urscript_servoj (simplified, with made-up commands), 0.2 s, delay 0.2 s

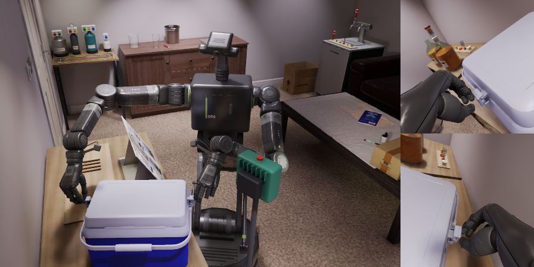R joints 109 66 -121 69 111 -40 8, 576 -497 979, 3 24 -97, 99 -15 0, 4, tips 15 37 124, 22 56 126, 7 57 125, -10 40 66, -22 40 59. L joints 52 7 -49 101 18 -86 53, 526 -62 982, 13 -24 -96, -98 13 -17, 4, tips 15 -37 125, 23 -54 124, 6 -57 125, -10 -40 66, -21 -39 59. Torso joints 308. Base. Camera 1511 43 1817, -87 -9 -49, -10 99 0
right: servoj([1.9086, 1.1507, -2.1155, 1.1972, 1.9443, -0.7057, 0.1381])
right: rq_move(244)
right: set_thumb([0.015, 0.037, 0.124])
right: set_index([0.022, 0.056, 0.126])
right: set_middle([0.007, 0.057, 0.125])
right: set_ring([-0.010, 0.040, 0.066])
right: set_little([-0.022, 0.040, 0.059])
left: servoj([0.9117, 0.1219, -0.8531, 1.7598, 0.3139, -1.4982, 0.9256])
left: rq_move(246)
left: set_thumb([0.015, -0.037, 0.125])
left: set_index([0.023, -0.054, 0.124])
left: set_middle([0.006, -0.057, 0.125])
left: set_ring([-0.010, -0.040, 0.066])
left: set_little([-0.021, -0.039, 0.059])
set_torso([0.308])
set_base([0.000, 0.000, 0.0000])

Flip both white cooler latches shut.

right: servoj([1.9211, 1.1506, -2.1144, 1.2265, 1.9391, -0.7085, 0.1581])
right: rq_move(251)
right: set_thumb([0.015, 0.039, 0.123])
right: set_index([0.024, 0.053, 0.124])
right: set_middle([0.007, 0.056, 0.124])
right: set_ring([-0.010, 0.041, 0.066])
right: set_little([-0.021, 0.039, 0.059])
left: servoj([0.9175, 0.1138, -0.8539, 1.7566, 0.3156, -1.4987, 0.9261])
left: rq_move(243)
left: set_thumb([0.015, -0.037, 0.124])
left: set_index([0.024, -0.058, 0.126])
left: set_middle([0.006, -0.056, 0.125])
